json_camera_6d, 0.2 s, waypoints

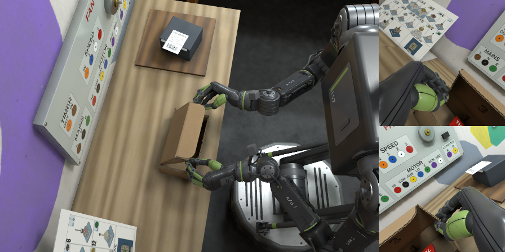R 24 -66 1189, -85 50 17, -45 -86 25, 0, tips 15 38 123, 20 53 126, 4 53 125, -13 50 121, -28 49 109. L 6 110 1115, -75 -38 54, 62 -68 40, 0, tips 16 -43 123, 21 -55 126, 4 -54 125, -12 -54 121, -27 -51 109. Base. Camera 1973, 1 -39 -92
{"right": {"position": [0.024, -0.066, 1.189], "rotation": [-0.268, -0.132, -0.954, -0.450, -0.858, 0.246], "gripper": 0.000, "thumb": [0.015, 0.038, 0.123], "index": [0.020, 0.053, 0.126], "middle": [0.004, 0.053, 0.125], "ring": [-0.013, 0.050, 0.121], "little": [-0.028, 0.049, 0.109]}, "left": {"position": [0.006, 0.110, 1.115], "rotation": [-0.212, -0.631, -0.746, 0.622, -0.676, 0.395], "gripper": 0.000, "thumb": [0.016, -0.043, 0.123], "index": [0.021, -0.055, 0.126], "middle": [0.004, -0.054, 0.125], "ring": [-0.012, -0.054, 0.121], "little": [-0.027, -0.051, 0.109]}, "base": [0.000, 0.000, 0.000]}

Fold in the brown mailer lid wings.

{"right": {"position": [0.025, -0.059, 1.196], "rotation": [-0.287, -0.125, -0.950, -0.463, -0.850, 0.251], "gripper": 0.000, "thumb": [0.011, 0.049, 0.119], "index": [0.020, 0.039, 0.121], "middle": [0.004, 0.052, 0.125], "ring": [-0.013, 0.050, 0.121], "little": [-0.028, 0.050, 0.109]}, "left": {"position": [0.006, 0.110, 1.115], "rotation": [-0.212, -0.631, -0.747, 0.623, -0.676, 0.394], "gripper": 0.000, "thumb": [0.016, -0.047, 0.122], "index": [0.020, -0.050, 0.125], "middle": [0.004, -0.053, 0.125], "ring": [-0.012, -0.054, 0.121], "little": [-0.027, -0.051, 0.109]}, "base": [0.000, 0.000, 0.000]}
